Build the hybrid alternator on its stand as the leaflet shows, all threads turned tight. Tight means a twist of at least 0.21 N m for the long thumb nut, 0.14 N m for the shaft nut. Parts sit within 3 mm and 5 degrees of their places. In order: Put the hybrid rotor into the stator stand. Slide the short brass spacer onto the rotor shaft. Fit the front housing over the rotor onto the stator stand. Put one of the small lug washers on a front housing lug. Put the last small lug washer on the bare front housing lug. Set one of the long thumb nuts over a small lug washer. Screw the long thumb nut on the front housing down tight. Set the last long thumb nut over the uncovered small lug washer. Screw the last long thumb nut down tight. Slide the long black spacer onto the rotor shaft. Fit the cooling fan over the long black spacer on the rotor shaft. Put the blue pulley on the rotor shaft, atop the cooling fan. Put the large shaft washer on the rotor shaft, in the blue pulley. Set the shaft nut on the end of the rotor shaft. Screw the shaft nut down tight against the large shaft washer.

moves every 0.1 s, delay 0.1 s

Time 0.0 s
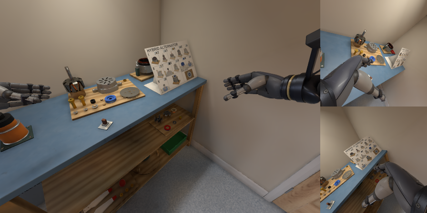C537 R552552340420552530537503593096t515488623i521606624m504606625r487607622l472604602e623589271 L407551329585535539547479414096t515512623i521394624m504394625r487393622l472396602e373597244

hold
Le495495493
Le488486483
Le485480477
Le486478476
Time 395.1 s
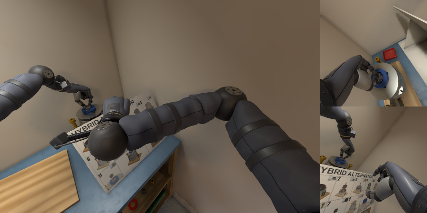C537 R458576334487582556481443580033t515514624i515579626m506544574r490540566l479539559e544552319 L402598379500600499459499409003t517466623i516441624m507456566r490458559l478459554e383559281

L501499498501458500500
L501500500500457500500t500503501m500500502r500500502e502495502
L500500502500454500500m500500502l500500502
L501500502500452500500r500500502
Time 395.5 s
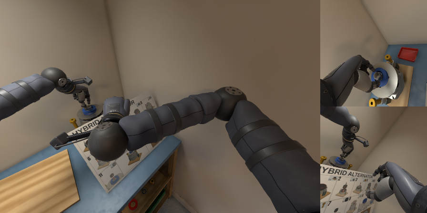C537 R458576334487582556481443580033t515514624i515579626m506544574r490540566l479539559e544552320 L402598380500600499522499403017t515476625i515430626m507456570r490459563l479461559e380555279

L501500501500451500500i500501500m499500502r500500502
L500501500500460501500m499500502r500500502
L501503499500480501500m500500502
L500505499m500500502
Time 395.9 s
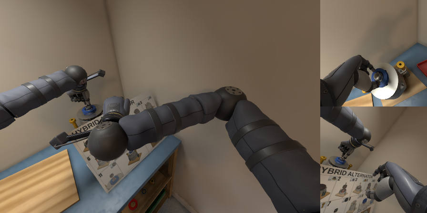C537 R458576334487582556481443580033t515514624i515579626m506544574r490540566l479539559e544552320 L402598380499600500575500434017t515476625i515431626m506456572r490459565l478461560e389554288

Lm500500502r500501501
hold
L501500500
hold
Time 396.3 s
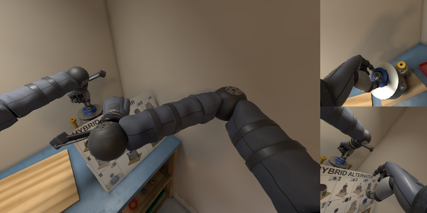C537 R459576334487582556481443580033t515514624i515579626m506544574r490540566l479539559e544552320 L402599380500600500576500435017t515476625i515431626m506457574r490460566l478461560e390554288

hold
Lt500495500i500505500
Lt500494500i500507500
Lt500494500
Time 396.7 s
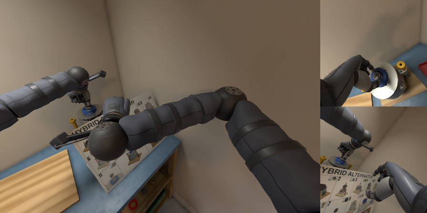C537 R458576334487582556481443580033t515514624i515579626m506544574r490540566l479539559e544552320 L402599380500600500576500435014t515474625i515433626m506457574r490460566l478461560e390554288

Li500502499
Lt500492498i501510497m500500499r500500499l501500499
Li501511497m500500498r500499498l501500498
Lt501492498i501511498m500500497r500500497l501500497
Lt501493498m500500497r500499498
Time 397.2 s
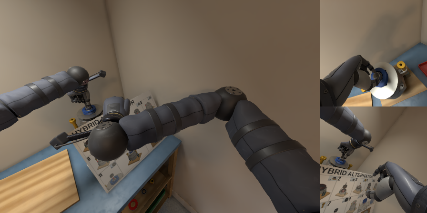C537 R458576334487582556481443580033t515514624i515579626m506544574r490540566l479539559e544552320 L402599380499600500576500435008t515469625i515436625m506456573r490460565l479461559e390554288

Lt501495499i501508498r500500498l500499498
L501507499t501495498i502509497m500500498r500499498
L501511499t501494498i502510497m500500498r500499498l500499498
L501516499t501493498i502511497m500500497r500499498
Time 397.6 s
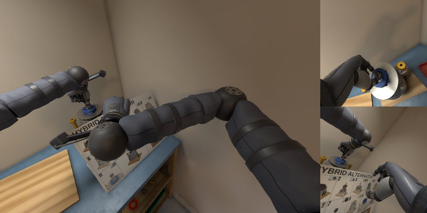C537 R458576334487582556481443580033t515514624i515579626m506544574r490540566l479539559e544552320 L402599380499600501576501435002t515465623i516439625m506456570r490459562l479460556e390554289

L501520500499501499500t501492498i502512496l500500498
L501521500498514499500t501491497i502513495m500500498r500500498
L500521500497530500500t501490497i502515495e482507484
L500521501497538500500e480506480
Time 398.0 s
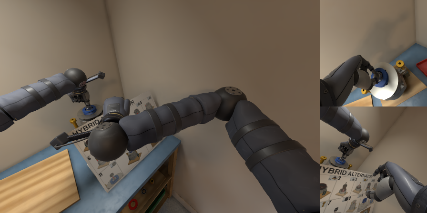C537 R458576334487582556481442580033t515514624i515579626m506544574r490540566l479539559e543553321 L401599381499600502566502425001t517464623i515438625m506456567r490459560l478460554e387555288

L501521501497540499500t499489496i503517494m500499498r500499499l501499499
L500521501497540500500
L501521501497540500500t496486495i503518494m500499498r500499498l500499498
L502521500497540500500
